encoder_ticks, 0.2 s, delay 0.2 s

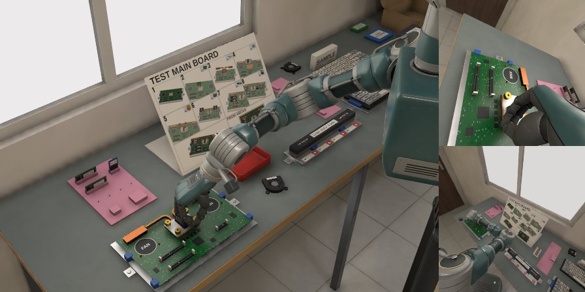R joints 50 15 -72 96 30 -74 44, 509 116 852, -7 -3 -100, 87 49 -8, 0, tips 23 44 122, 23 55 124, 6 57 124, -10 42 58, -22 42 52. Torso joints 731. Base. Camera 188 949 1802, 23 -75 -63, -96 -29 0
2616,2224,1233,3136,2390,1210,2544,0,23,44,122,23,55,124,6,57,124,-10,42,58,-22,42,52,731,0,0,2048

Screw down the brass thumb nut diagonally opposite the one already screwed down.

2651,2253,1224,3118,2525,1290,2334,15,15,31,125,24,63,125,6,63,125,-10,41,63,-22,40,56,731,0,0,2048
